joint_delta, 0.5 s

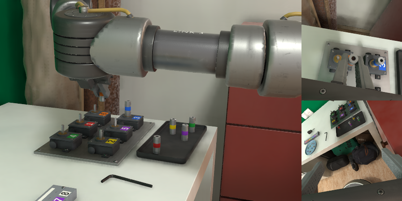R joints 97 18 -59 105 -65 17 -59, 452 78 1020, -8 81 -59, 93 -16 -34, 110. L joints 83 94 -75 77 -59 17 -111, 474 724 822, 67 -12 -74, -18 -98 0, 15. Torso joints 513. Camera -583 427 1098, 95 15 -26, 16 -99 3

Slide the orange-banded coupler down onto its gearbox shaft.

R500500500501500500500500 L488463503414502507464485
